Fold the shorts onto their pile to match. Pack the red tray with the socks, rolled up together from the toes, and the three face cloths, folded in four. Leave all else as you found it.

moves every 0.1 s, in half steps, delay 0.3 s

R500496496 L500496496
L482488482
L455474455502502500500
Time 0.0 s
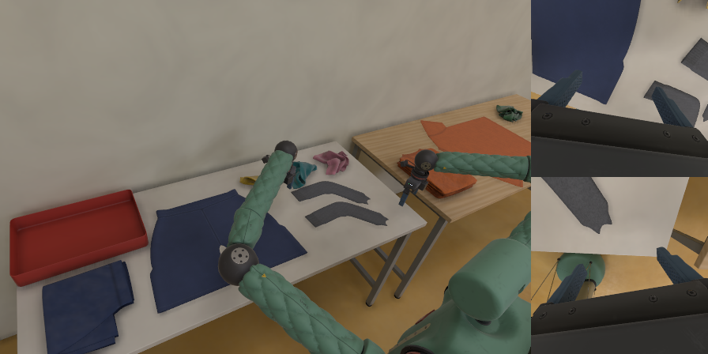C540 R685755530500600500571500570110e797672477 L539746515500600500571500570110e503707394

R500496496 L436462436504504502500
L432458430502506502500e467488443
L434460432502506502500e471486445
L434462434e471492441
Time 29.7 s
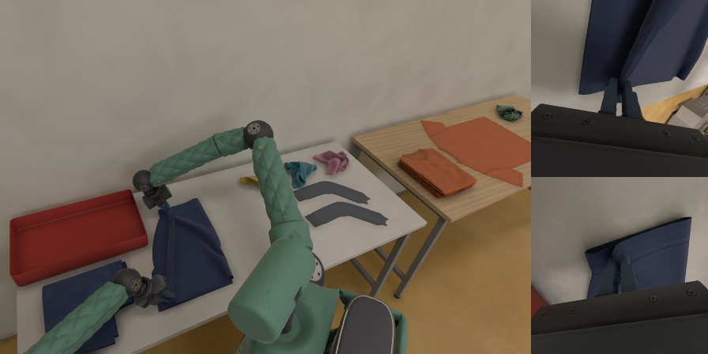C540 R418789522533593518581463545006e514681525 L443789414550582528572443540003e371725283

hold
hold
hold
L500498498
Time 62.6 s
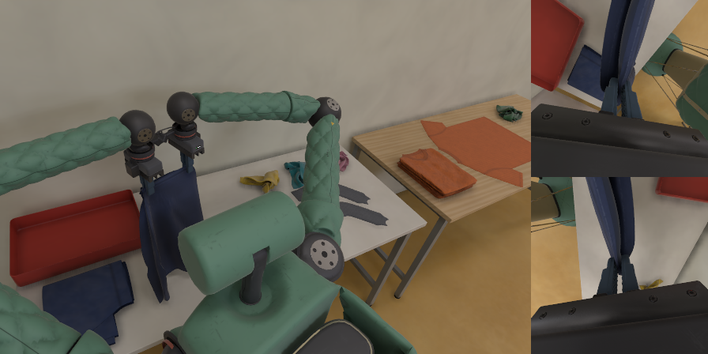C540 R456674458500600499423501563008e568644510 L433675431500600501578500437008e348623338

R446494487500472500500e436500502 L477494469500472500500
R446494487500472500500e434502500 L477496471498474500500
R444496489500472502500 L477496473498474500500
R446498489502472502500 L479496477500472502500
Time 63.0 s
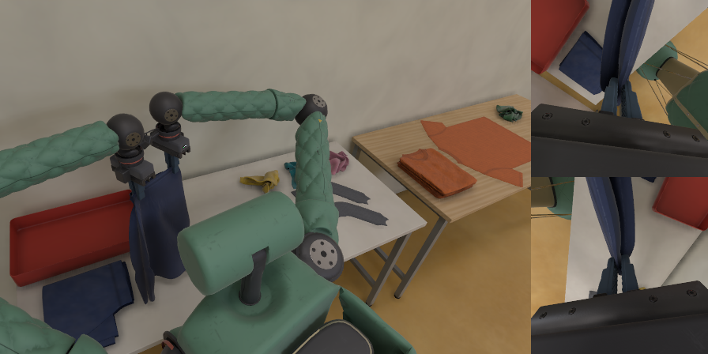C540 R445674456501600500412501547008e556643511 L428674425500600501588500453008e346622329

R446496489502472500500 L479494477500472502500e497496472
R448496487502472500500 L481496477500474500500e497498474
R450496487500474500500 L483496480500476500500e495502476
R450496487500476502500 L482496482500476500500e495504480
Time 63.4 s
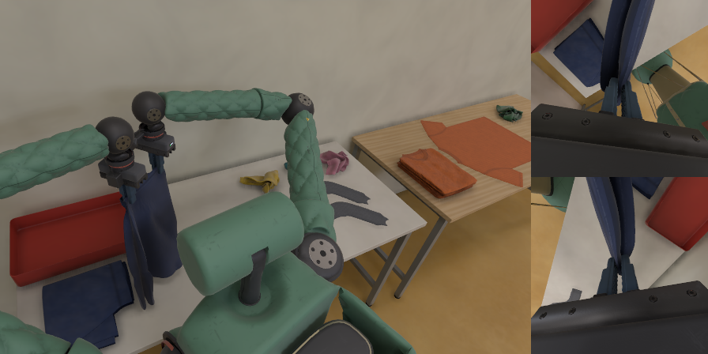C540 R434674454500600500404500529008e545643511 L423674420500600501596500472008e345622322

R450498487500474502500 L482496482500474500500
R450498487500472500500 L482496484500472500500
R450498485502472500500 L482496486500472500500
R448496487502472500500e440504488 L482496488500472500500
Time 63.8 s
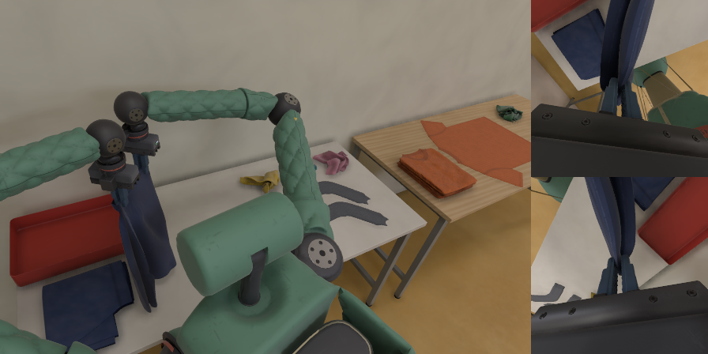C540 R423674452500600499401500511008e533643510 L419674417500600500599500489008e345620316

R448496487500472502500e440506486 L484496488500472500500
R448496487500472502500e442508487 L484496490500474500500
R450498487500474502500 L484496492500474500500
R452496489502474500500 L482494496498474500500
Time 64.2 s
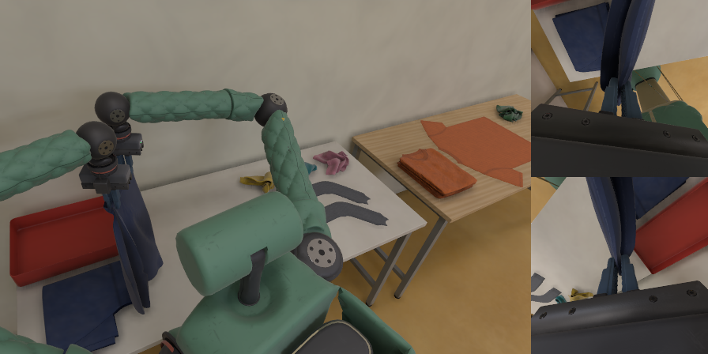C540 R412674450501600500400501491008e522644508 L415674414500600501600500509008e344619310

R454496489502476500500 L482496496498476500500
R456496489500478502500 L482496498500478500500e498502494
R462498489500480502500 L484496496500480500500e498500492
R466498487500482500500 L486494496500482500500
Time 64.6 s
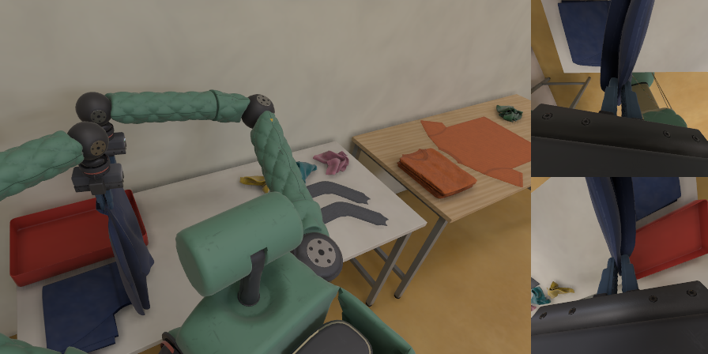C540 R401674447501600500404501472008e511644505 L410674413500600500596500528008e344619306

R472498489500486500500 L488496496500486500500
R474498489500490502500 L488496496500490500500
R476496491502492502500 L488498496500490500500
R478496491502492500500 L488498496500492502500
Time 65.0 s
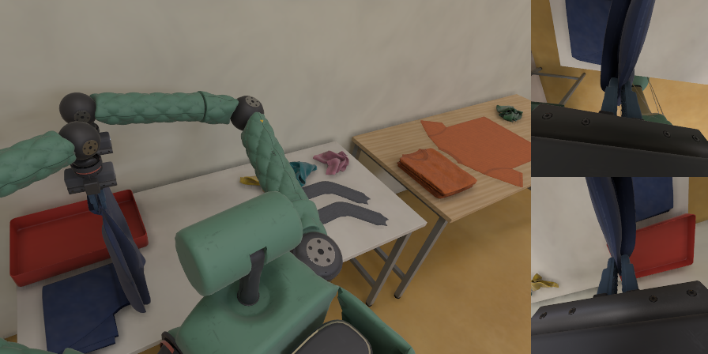C540 R392674445501600499409501459008e502645502 L406674412500600500591500541008e344618303

R482498492500492500500 L490498496500492502500
R486498494500494502500 L492498494500494500500
R488498494500496502500e480504491 L492498494
R494498494 L496498496500498500500
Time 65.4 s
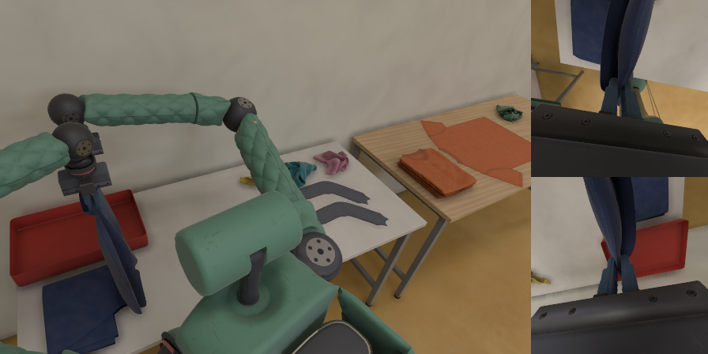C540 R386674443501600500411501454008e496645499 L403674411500600500589500547008e343619301

hold
hold
hold
hold
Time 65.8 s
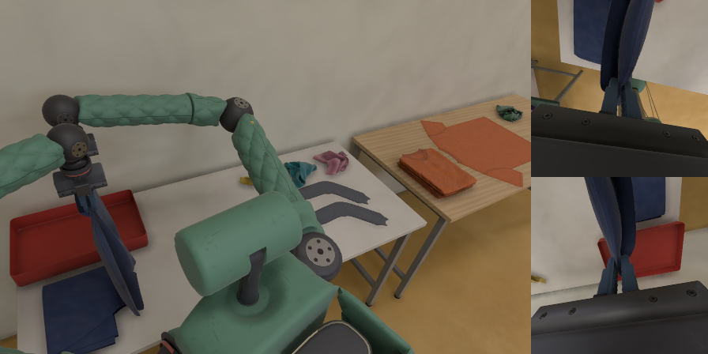C540 R384675442500600500412500452008e494645498 L401675411500600501587500549008e343620299

R504496500
R506496500 L506494500
R508494500 L508494500
hold
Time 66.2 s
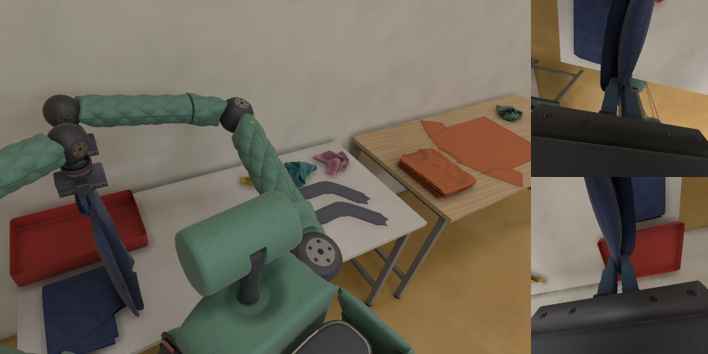C540 R384674442500600500412500452008e494645498 L401675411500600500587500549008e343620299

hold
hold
R502498500
hold
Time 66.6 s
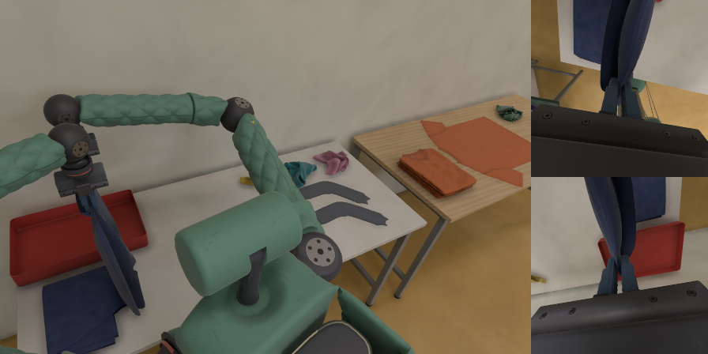C540 R385674442500600500412500452008e495645498 L401674411500600500587500549008e343620299

hold
hold
hold
hold
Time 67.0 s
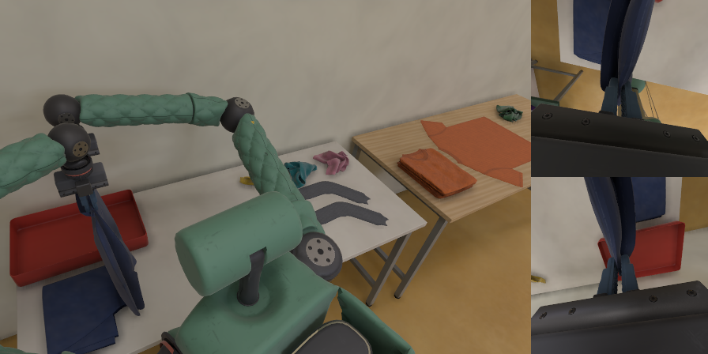C540 R384674442500600500412500452008e494645498 L401674411500600501587500549008e343620299

hold
R498496494 L498496494
R492498488 L492498486
R486498482 L488498482
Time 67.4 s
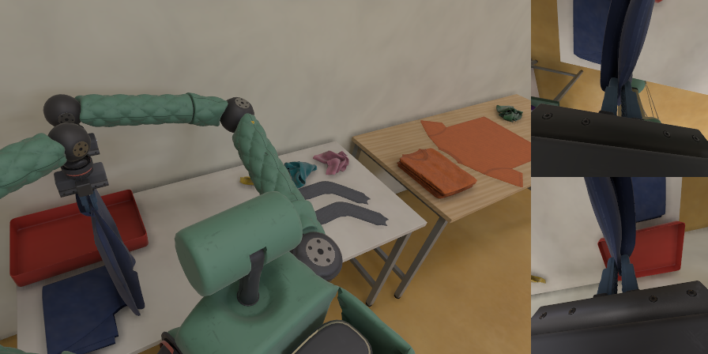C540 R384674442500600500412500452008e494645498 L401674411500600501587500549008e343620299

R484500482 L486500482
R484500484 L484500482
R484502484 L484500484e494514486
R482502484 L482500484e496512484
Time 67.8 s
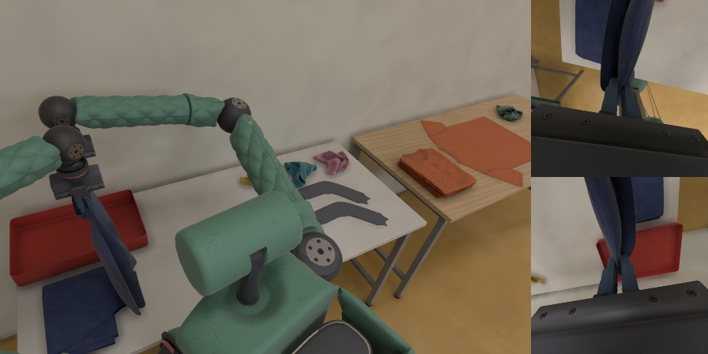C540 R382675439500600500412500452008e492645497 L399675408500600501587500549008e342621296

R480502483 L482502482
R478504481e466504481 L480502481
R476506481 L478504481
R476508481 L474508481
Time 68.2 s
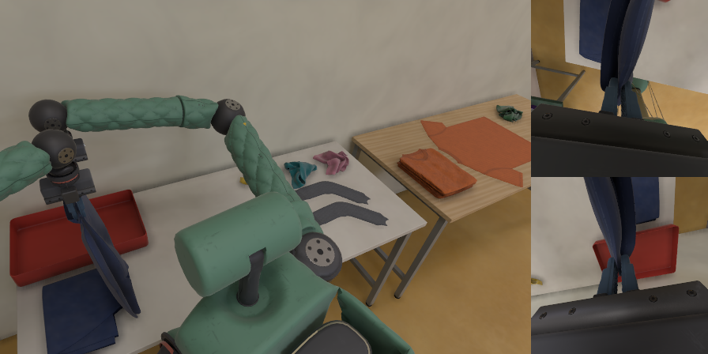C540 R378676436500600500412500452008e487645495 L395676405500600500587500549008e342623291

R476514481 L475514479
R472522481 L473522479
R471528479 L471528479
R469532477 L469532479e491530476
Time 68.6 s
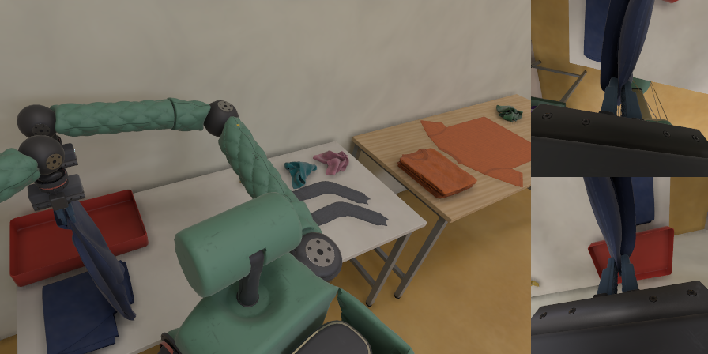C540 R372678432500600500412500452008e482645492 L389678401500600501587500549008e340626285

R467534479 L469532477e493530474
R467534477e459520475 L469532477e493532476
R469534479 L467534479
R465534479 L465536479
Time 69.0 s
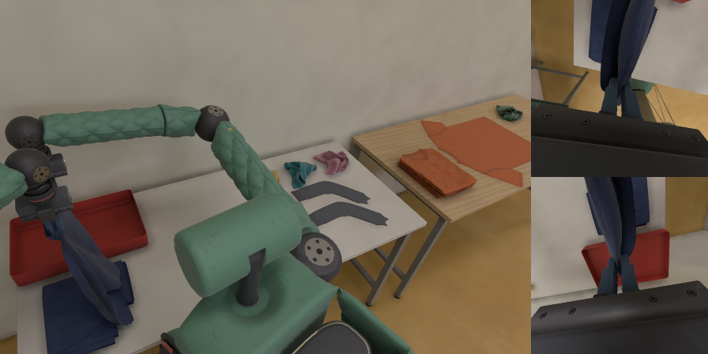C540 R365685427501600500412500452008e475648488 L382685397500600500587500549008e339632279

R465538479 L465536479
R463540479 L465538479
R465540479 L465540479
R465540479e457526467 L465540479e497530476
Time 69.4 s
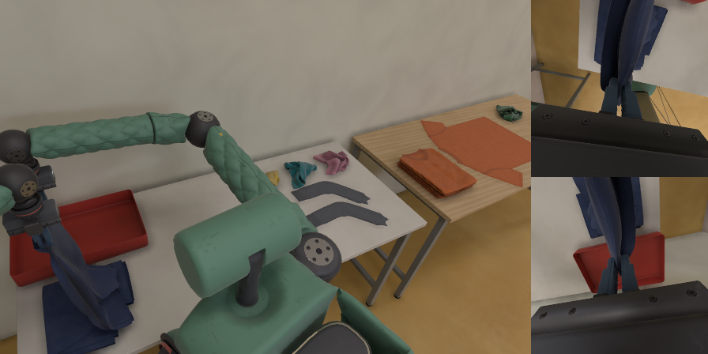C540 R357693423500600500412500452008e468652484 L374693392500600501587500549008e338638272

R465540479e457524465 L465538479
R467536479 L467536479
R468536481 L467538479
R466536481 L466536481
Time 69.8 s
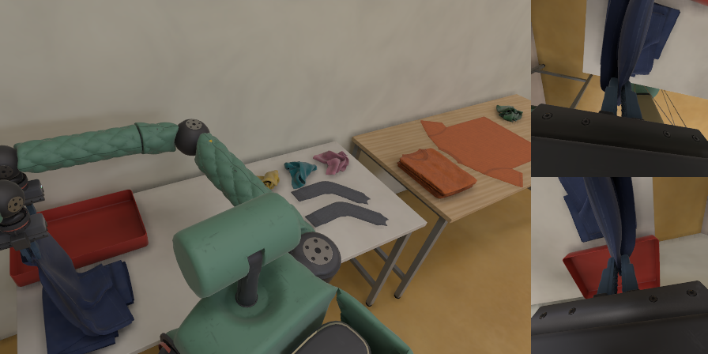C540 R348702419501600500412500452008e461657479 L365702388500600500587500549008e337645266

R466538481 L466536481
R466538481 L466538481
R466536483 L466538481e500520486
R468536481 L468534481
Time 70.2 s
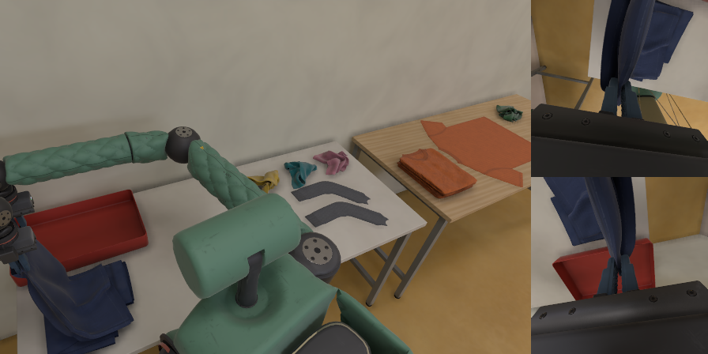C540 R341710415501600500412500452008e455661473 L357710384500600501587500549008e337651260

R470536483 L470534481
R470536481e463526457 L470536483
R470532485 L472534485
R482520490 L482520490
